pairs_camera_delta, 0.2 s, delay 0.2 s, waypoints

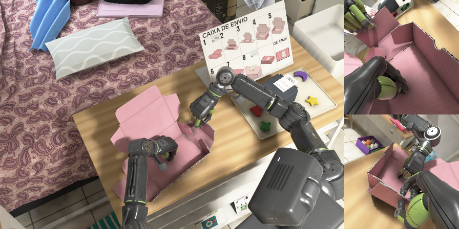R 115 41 1504, -5 65 76, -78 45 -43, 0, tips 18 36 106, 21 49 106, 6 45 63, -10 43 56, -22 42 51. L -8 172 1522, 9 55 83, -75 58 -31, 0, tips 13 -57 117, 20 -37 119, 5 -39 119, -10 -43 56, -22 -42 51. Base. Camera 1347, -5 -58 -81

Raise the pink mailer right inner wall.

R: position x=-13 y=+12 z=-2 rotation rx=+11.0 ry=+10.8 rz=-8.6 thumb thumb_x=+1 thumb_y=+9 thumb_z=-5 index index_x=+0 index_y=-6 index_z=-3 middle middle_x=+0 middle_y=+0 middle_z=+0 ring ring_x=+0 ring_y=+0 ring_z=+0 little little_x=+0 little_y=+0 little_z=+0 | L: position x=+1 y=+11 z=+12 rotation rx=-0.7 ry=-0.5 rz=-0.6 thumb thumb_x=+5 thumb_y=-9 thumb_z=-5 index index_x=+0 index_y=+0 index_z=+2 middle middle_x=+0 middle_y=+1 middle_z=+0 ring ring_x=+0 ring_y=+0 ring_z=+0 little little_x=+1 little_y=+1 little_z=+0 | base forward=+1 left=+0 turn_left=+0.0
